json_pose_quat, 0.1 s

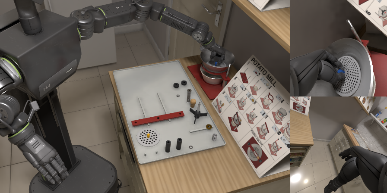R 401 -298 318, 0 0 -100, 100 0 0, 81, tips 13 -10 103, 18 89 104, 3 90 105, -11 90 102, -24 88 86. L 526 637 114, 3 1 -100, -85 -53 -3, 4, tips 12 -29 104, 20 -45 105, 5 -47 105, -9 -36 47, -18 -35 42. Base. Camera 848 -521 1012, -38 60 -70, 84 54 0
{"right": {"position": [0.401, -0.298, 0.318], "rotation": [0.000, 0.707, 0.707, -0.001], "gripper": 0.081, "thumb": [0.013, -0.010, 0.103], "index": [0.018, 0.089, 0.104], "middle": [0.003, 0.090, 0.105], "ring": [-0.011, 0.090, 0.102], "little": [-0.024, 0.088, 0.086]}, "left": {"position": [0.526, 0.637, 0.114], "rotation": [0.012, -0.875, 0.485, -0.009], "gripper": 0.004, "thumb": [0.012, -0.029, 0.104], "index": [0.020, -0.045, 0.105], "middle": [0.005, -0.047, 0.105], "ring": [-0.009, -0.036, 0.047], "little": [-0.018, -0.035, 0.042]}, "base": [0.000, 0.000, 0.000]}

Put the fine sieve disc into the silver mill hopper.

{"left": {"position": [0.526, 0.637, 0.108], "gripper": 0.000, "thumb": [0.014, -0.039, 0.101], "index": [0.018, -0.039, 0.103], "middle": [0.005, -0.041, 0.103], "ring": [-0.009, -0.037, 0.047]}}
